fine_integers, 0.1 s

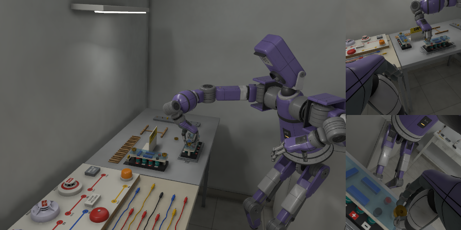R 521 -207 918, 0 -1 -100, -86 51 0, 17, tips 15 30 125, 24 63 126, 6 62 125, -11 43 56. L 361 297 1062, -27 -32 -91, -76 64 0, 96, tips 15 12 123, 21 -106 124, 4 -106 125, -13 -107 122. Base. Camera 1233 985 1582, -42 -84 -35, -90 43 5
52081,-20717,91759,15561,-27248,91,1734,1514,3000,12458,2400,6287,12583,603,6181,12544,-1071,4274,5574,36099,29720,106225,11518,-24811,2584,9600,1502,1200,12308,2110,-10568,12423,398,-10621,12530,-1253,-10690,12154,0,0,0

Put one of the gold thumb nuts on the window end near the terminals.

52081,-20717,91559,15562,-27246,96,207,1624,4374,12082,2284,5441,12346,583,5677,12332,-1074,4277,5566,36085,29745,106250,11517,-24811,2582,9600,1501,1200,12308,2111,-10567,12423,399,-10621,12530,-1255,-10690,12154,8,-3,0
